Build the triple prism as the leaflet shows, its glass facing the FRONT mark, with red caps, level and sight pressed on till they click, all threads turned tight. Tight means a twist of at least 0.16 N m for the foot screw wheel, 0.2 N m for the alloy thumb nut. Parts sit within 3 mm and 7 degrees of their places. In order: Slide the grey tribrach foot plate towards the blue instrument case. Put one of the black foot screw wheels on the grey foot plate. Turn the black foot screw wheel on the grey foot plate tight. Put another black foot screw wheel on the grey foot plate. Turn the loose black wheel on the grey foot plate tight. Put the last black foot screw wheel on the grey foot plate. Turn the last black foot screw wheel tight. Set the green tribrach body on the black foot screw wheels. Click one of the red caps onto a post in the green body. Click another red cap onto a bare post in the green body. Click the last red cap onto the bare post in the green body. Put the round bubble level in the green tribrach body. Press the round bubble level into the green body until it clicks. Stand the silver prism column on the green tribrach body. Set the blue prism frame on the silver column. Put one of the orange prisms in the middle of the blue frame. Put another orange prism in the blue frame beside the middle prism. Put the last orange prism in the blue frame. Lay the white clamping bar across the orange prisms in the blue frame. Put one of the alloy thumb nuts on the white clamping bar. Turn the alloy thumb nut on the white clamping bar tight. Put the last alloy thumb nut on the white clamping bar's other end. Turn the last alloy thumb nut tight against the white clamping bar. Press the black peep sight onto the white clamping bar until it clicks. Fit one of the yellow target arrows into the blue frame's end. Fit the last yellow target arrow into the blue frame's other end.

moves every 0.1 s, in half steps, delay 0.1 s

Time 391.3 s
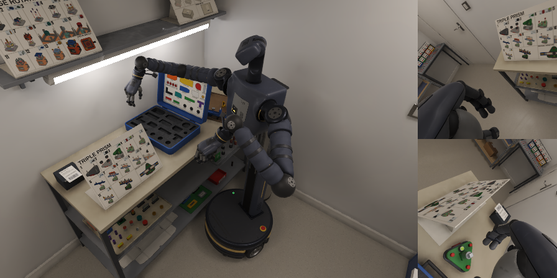C540 R405700584493598521455516412053t515513624i523581625m506581625r490540566l478539559e466684648 L505701458501600500598499518021t515471625i524435625m507435625r490459566l479461560e580698421

R566404539498488509500
R564420539499488511500
R559444536500488508500
R547470529501490504500
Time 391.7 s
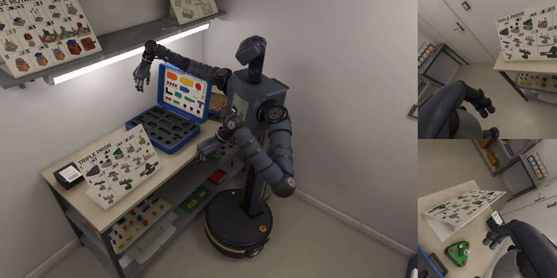C540 R419682592484597520462512408053t515513624i523581625m506581625r490540566l478539559e473677657 L505701458501600500598499518021t515471625i524435625m507435625r490459566l479461560e580698421

R532490521502494501500
R517500510
hold
R500500500
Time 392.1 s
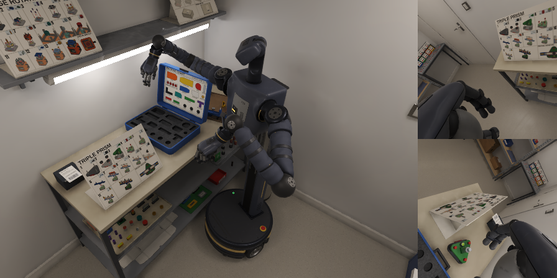C540 R425679596481596520465513407053t515513624i523581625m506581625r490540566l478539559e477675660 L505701458501600500598499518021t515471625i524435625m507435625r490459566l479461560e580698421

hold
hold
B500500495
B500500485
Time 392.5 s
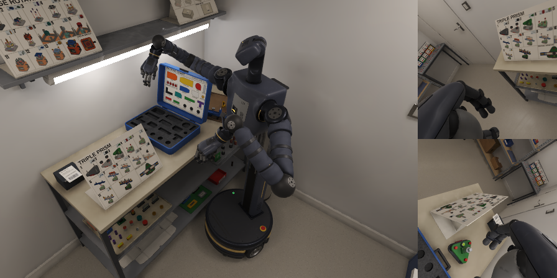C540 R424679596482596520465513407053t515513624i523581625m506581625r490540566l478539559e477675660 L505701458501600500598499518021t515471625i524435625m507435625r490459566l479461560e580698421

B500500473
R501500504 L499500502 B500500463
B500500454
B500500445
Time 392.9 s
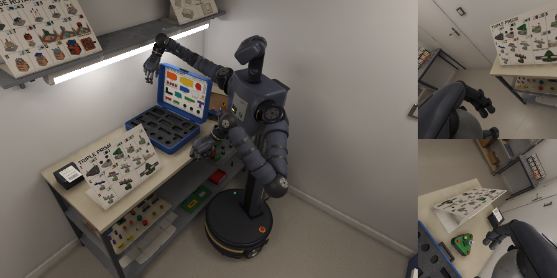C540 R428679606483596522459513410053t515513624i523581625m506581625r490540566l478539559e485675667 L498701463500600500599500511021t515471625i524435625m507435625r490459566l479461560e571698420

R501500502 L499498503 B500500437
R501500502 B500500430
B500500425
R502500504 L501500502 B500500422
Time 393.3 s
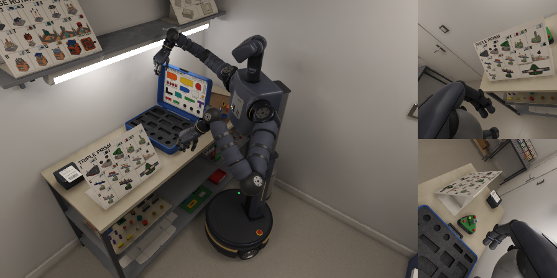C540 R439679632487596524443513419053t515513624i523581625m506581625r490540566l478539559e507675681 L482701478501600500600499493021t515471625i524435625m507435625r490459566l479461560e546698423

B500500420
B500500420
B500500421
B500500423
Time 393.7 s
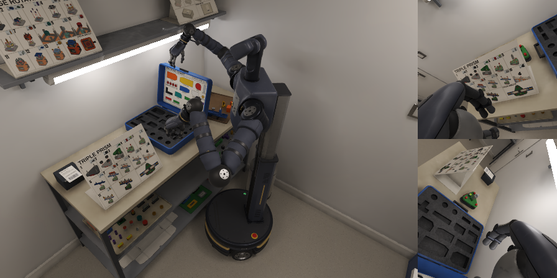C540 R464679665494596527424513436053t515513624i523581625m506581625r490540566l478539559e546675695 L465701505501600500594499467021t515471625i524435625m507435625r490459566l479461560e508698437

B500500426
B500500432
B500500439
B500500448
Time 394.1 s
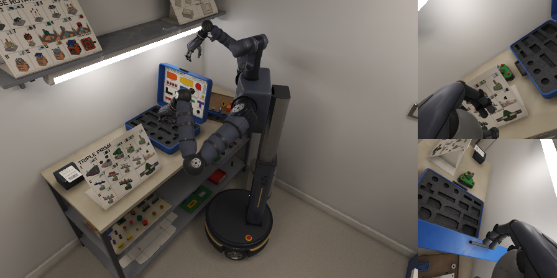C540 R490679686500596527412513454053t515513624i523581625m506581625r490540566l478539559e575675698 L456701530501600500585499448021t515471625i524435625m507435625r490459566l479461560e485698453

R498498496 B500500456
L499500497 B500500466
B500500477
R498500499 L499500497 B500500488
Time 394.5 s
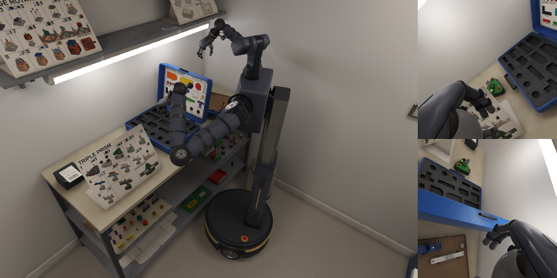C540 R506679695503596527407513465053t515513624i523581625m506581625r490540566l478539559e590675697 L454701544500600500578499438021t515471625i524435625m507435625r490459566l479461560e474698463

R496500498 L500500496
hold
hold
R501500498500498500500
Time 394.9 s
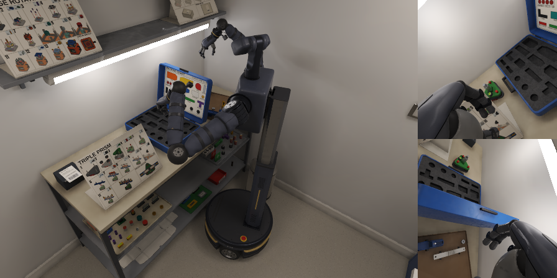C540 R507679696504596527407513466053t515513624i523581625m506581625r490540566l478539559e590675697 L454701545500600500577499437021t515471625i524435625m507435625r490459566l479461560e474698464

hold
R502500501
hold
hold
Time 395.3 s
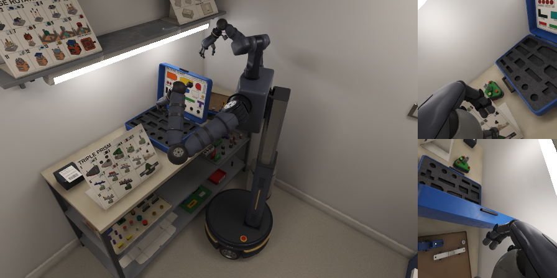C540 R507679696503596527407513466053t515513624i523581625m506581625r490540566l478539559e590675697 L454701545500600500577499437021t515471625i524435625m507435625r490459566l479461560e474698464

hold
R495520502494494495500
R491542505488486488500
R487566509484476483500
R484584510480472481500
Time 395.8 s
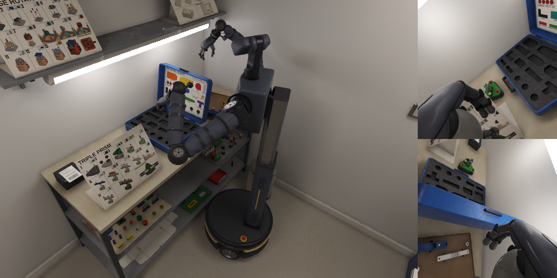C540 R506685696507597522411516458053t515513624i523581625m506581625r490540566l478539559e588677697 L454701545500600500577500437021t515471625i524435625m507435625r490459566l479461560e474698464

R488586507479474483500
R492578503482478487500
R497568501486480491500
R499562497489482495500
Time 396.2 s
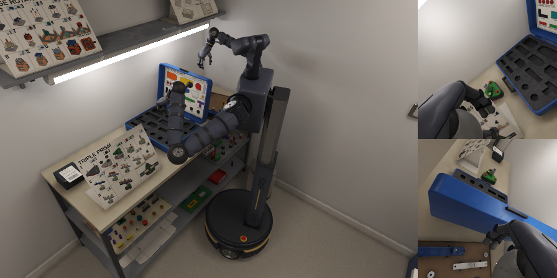C540 R504703697516598510422519440053t515513624i523581625m506581625r490540566l478539559e585681698 L454701545500600500577499437021t515471625i524435625m507435625r490459566l479461560e474698464

R500558496491484496500
R503558495491484496500
R503556495492486498500
R503556493494486499500
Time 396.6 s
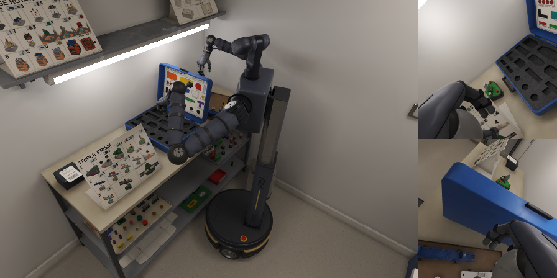C540 R504716696518598505431516430053t515513624i523581625m506581625r490540566l478539559e584684697 L454701545500600500577499437021t515471625i524435625m507435625r490459566l479461560e474698464

R505554489494486499500
R506552487493486501500
R506550487495488502500
R507550486495488502500
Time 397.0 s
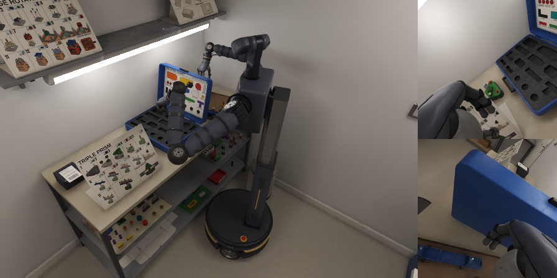C540 R505727694517598502438512422053t515513624i523581625m506581625r490540566l478539559e585686697 L454701545500600500577499437021t515471625i524435625m507435625r490459566l479461560e474698464

R511552483495488502500
R511556481495488502500
R513562477496488503500
R514568476496486505500
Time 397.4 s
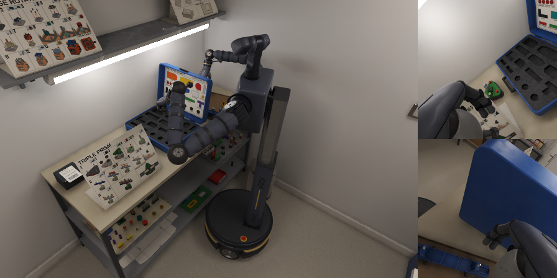C540 R507739690516599500446509417053t515513624i523581625m506581625r490540566l478539559e587688697 L454701545500600500577499437021t515471625i524435625m507435625r490459566l479461560e474698464

R516572477495486506500
R516574477495488506500e510502498
R518574477497490507500e510502498
R516572481499492511500
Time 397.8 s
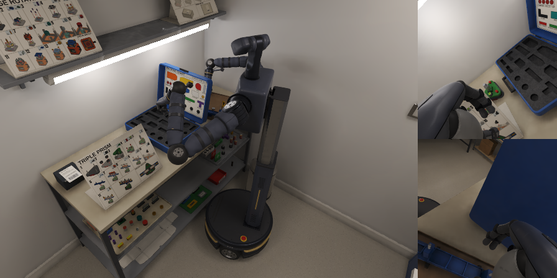C540 R510755685512599498454504412053t515513624i523581625m506581625r490540566l478539559e588690696 L454701545500600500577499437021t515471625i524435625m507435625r490459566l479461560e474698464

R516578485501492512500
R514576489501494512500
R510566494503496512500
R504552495504498511500
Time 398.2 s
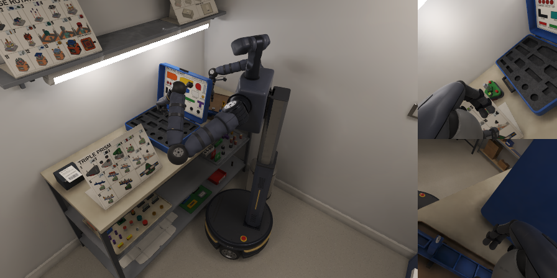C540 R513769682505600499458501409053t515513624i523581625m506581625r490540566l478539559e589692695 L454701545500600500577499437021t515471625i524435625m507435625r490459566l479461560e474698464

R501528498502498505500
R501508498
hold
hold
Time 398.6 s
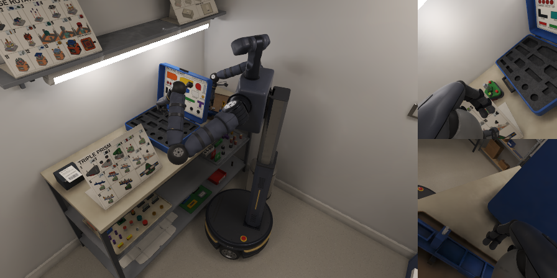C540 R513776682500600500459500409053t515513624i523581625m506581625r490540566l478539559e590694695 L454701545500600500577499437021t515471625i524435625m507435625r490459566l479461560e474698464

R502512501
R502526501t500502500i500498500m500497500
R502536501499500502500t500506500m500498500
R500538500t500502500
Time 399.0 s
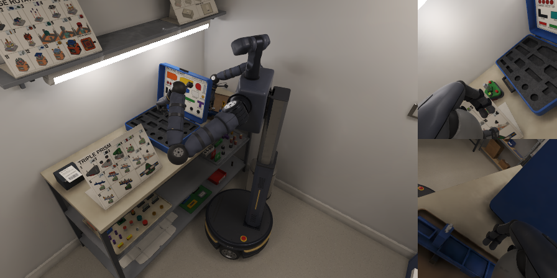C540 R514780682500600500459500409051t515514624i523580625m506580625r490540566l478539559e589696695 L454701545500600500577499437021t515471625i524435625m507435625r490459566l479461560e474698464

R500536500t500505500i500498500m500498500r500500499
R500530500i500496500m500496500r500501500
R500518500t500509500i500489500m500489500
R500506500t501508499i500495499m500496499r500500499
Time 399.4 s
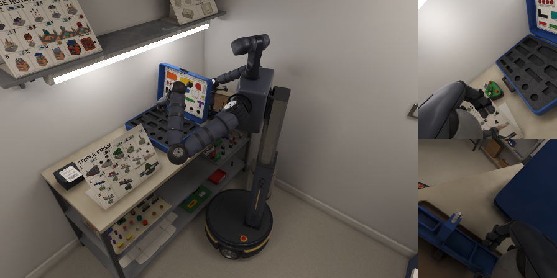C540 R514787682500600499459499409039t515520624i523575625m506574625r490541566l478539559e587701693 L454701545500600500577499437021t515471625i524435625m507435625r490459566l479461560e474698464

Rt500500501i500498500m500499500r500499500
Rt501508499i500496499m500496499
Rt502524494i499487498m499487497r500500498l501500498
Rt504538485i498480495m499480493r500500497
Rt504540483i498479494m499480492l501500497
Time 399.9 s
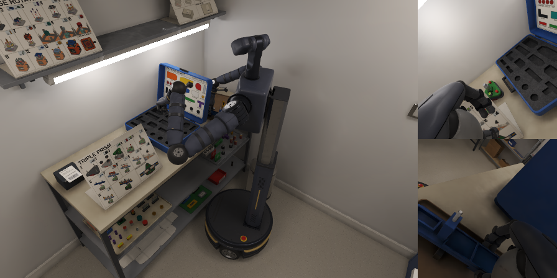C540 R514787682500600500459500409033t515523624i524571625m506571625r490540565l479539558e587701693 L454701545500600500577499437021t515471625i524435625m507435625r490459566l479461560e474698464

R500496500i498479493m499480492r500500497
R500484500499500497500t504537485i498480494m499481493r500500497l501500498
R497464501498502495500t503534487i498481495m500482494l501500498
R488438506495508487500t503530489i498484496m500484495r500500497l500500498
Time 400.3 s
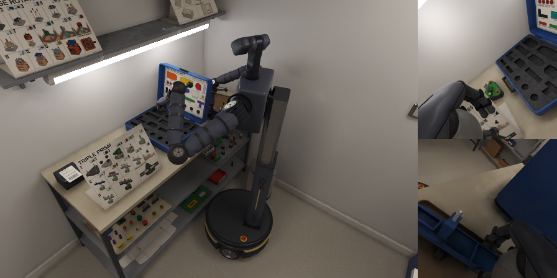C540 R514786682501600499459500409032t515524624i524571625m506571625r490540562l479539556e587700693 L454701545500600500577499437021t515471625i524435625m507435625r490459566l479461560e474698464

R477414511493512481500t502526491i498486496m500486495l500500498
R466396519493518481500t502522493i499488497m499488496r500501497l500500498
R459388525497520483500t501519495i499489498m499489497l500501498
R457386528500522487500i499490498m499490497
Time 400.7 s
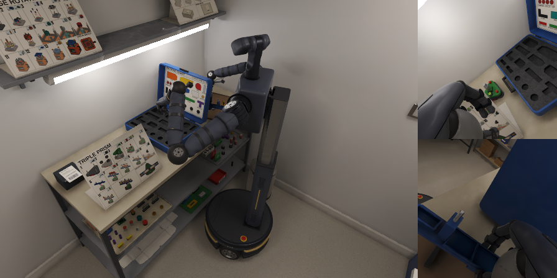C540 R509767685513599494450502414033t515523624i524571625m506571625r490540558l479540553e584696695 L454701545500600500577499437021t515471625i524435625m507435625r490459566l479461560e474698464

R461388530503522488500r500501499l500501499
R470396530506522492500t502519495r500501499l500501499e483472507
R478406527507522495500t502521494
R484410528509522495500t502523493i499488497m500488496r499501499l500501499
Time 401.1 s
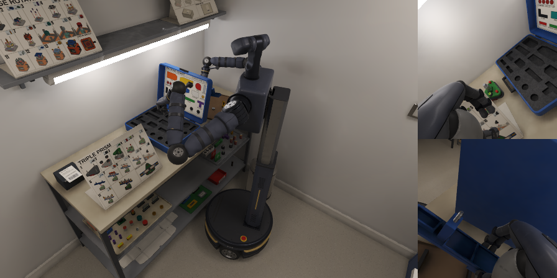C540 R501744691519598495437508423033t515523624i523571625m506571625r490541557l478541552e581690697 L454701545501600500577499437021t515471625i524435625m507435625r490459566l479461560e474698464

R489410528510522498500t502525493i499487497r499502499
R495412529512522499500t503526492m500487495
R501410530512524499500
R508400533512528499500
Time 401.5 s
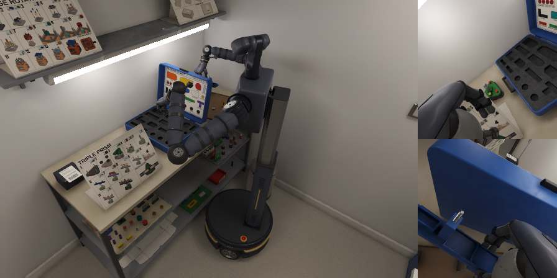C540 R499725698521598499425515436033t515523624i524570625m506571625r490543556l478542551e581686697 L454701545500600500577499437021t515471625i524435625m507435625r490459566l479461560e474698464

R515388534513534500500
R522386528514540502500
R525390517516544503500t502525493
R521410502513542504500
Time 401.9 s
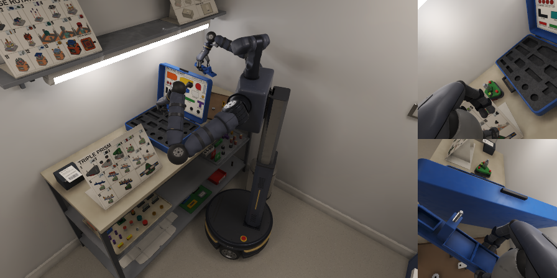C540 R503702705520598503410519460032t515523624i524570625m506571625r490543556l478542551e585679698 L454701545501600500577499437021t515471625i524435625m507435625r490459566l479461560e474698464

R512432488511536505500t502524493m499488496
R506448478511534505500
R503456470510534507500t502523494i499489497
R504460460508538511500
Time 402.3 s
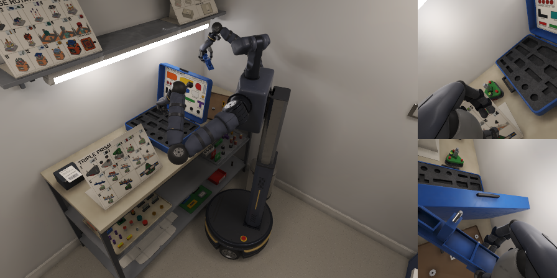C540 R505688702517598506402518488033t515523624i524570625m506571625r490543556l478542551e588676697 L454701545500600500577499437021t515471625i524435625m507435625r490459566l479461560e474698464

R507462454509540513500t502522494m500489496
R509468458509536513500
R509476467506528512500
R506488483503516508500t502523493
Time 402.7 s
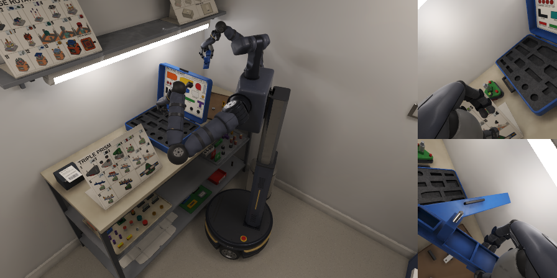C540 R507681694510599509402508516033t515523624i524570625m506571625r490543556l478542551e592674697 L454701545500600500577499437021t515471625i524435625m507435625r490459566l479461560e474698464

hold
hold
Rt502525493i498488497m500488496
Ri498487497
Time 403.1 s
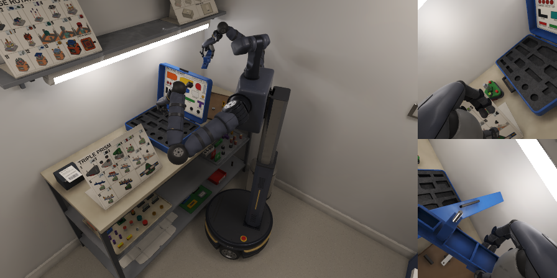C540 R507681693508599510402506520033t515523624i524570625m506571625r490543556l478542551e593674697 L454701545500600500577499437021t515471625i524435625m507435625r490459566l479461560e474698464

B500500505
B500500515
B500500527
R497496496 B500500537
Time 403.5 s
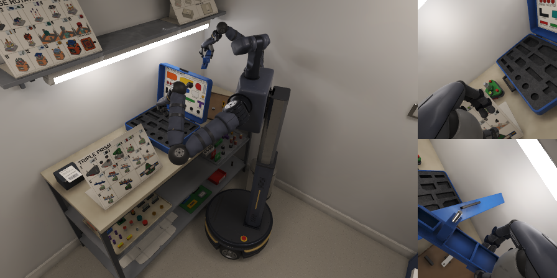C540 R503681691508599510402506517033t515523624i523570625m507571625r490543556l478542551e587674697 L454701542500600500579499439021t515471625i524435625m507435625r490459566l479461560e478698460

Rt502523493i499488497m499488496 L498500495 B500500546
B500500554
R500498496 B500500562
R499498497 L502500497 B500500568
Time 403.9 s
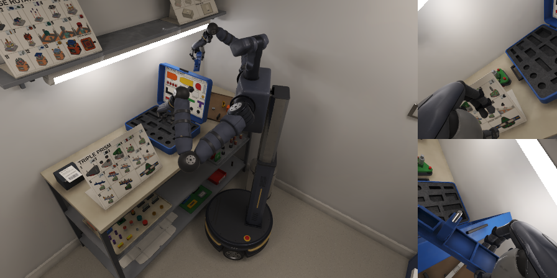C540 R487681681507599510400506505033t515523624i523570625m507570625r490543556l478542551e572674698 L457701528501600500586499449021t515471625i524435625m507435625r490459566l479461560e489698450

R500498497 B500500574
B500500578
B500500580
B500500581
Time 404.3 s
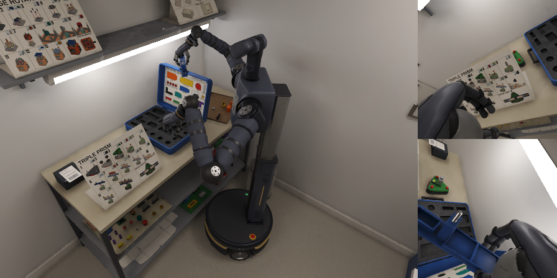C540 R462681660504599512402506484033t515523624i523570625m507570625r490543556l478542551e541674694 L466701503501600500595499469021t515471625i524435625m507435625r490459566l479461560e514698434

B500500580
B500500578
B500500575
B500500570
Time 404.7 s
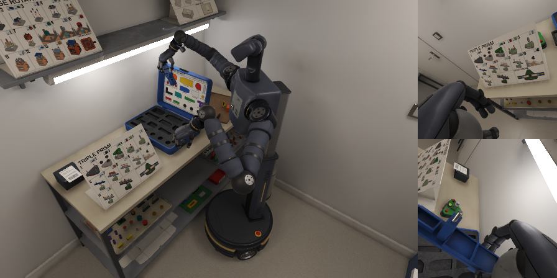C540 R439681626501599512409506458033t515523624i523570625m507570625r490543556l478542551e503674679 L484701476501600500600499495021t515471625i524435625m507435625r490459566l479461560e553698422

B500500563
B500500556
B500500548
B500500538
